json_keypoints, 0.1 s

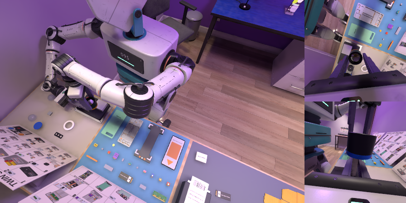R 379 -120 84, -15 98 -8, 99 16 0, 20. L 369 -69 173, 0 0 -100, 78 63 0, 61. Base. Camera 495 387 826, -41 -27 -87, -58 81 2
{"right": {"points": [397.3, -238.4, 93.7, 359.2, -123.3, 84.1, 398.3, -117.2, 84.2]}, "left": {"points": [368.6, -68.8, 293.1, 400.1, -43.7, 173.1, 337.4, -94.8, 173.2]}, "base": [0.0, 0.0, 0.000]}

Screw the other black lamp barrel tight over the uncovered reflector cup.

{"right": {"points": [397.3, -238.8, 90.1, 362.4, -123.3, 79.3, 396.6, -118.1, 79.3]}, "left": {"points": [369.8, -68.7, 292.8, 392.9, -47.8, 172.7, 346.7, -90.5, 172.9]}}
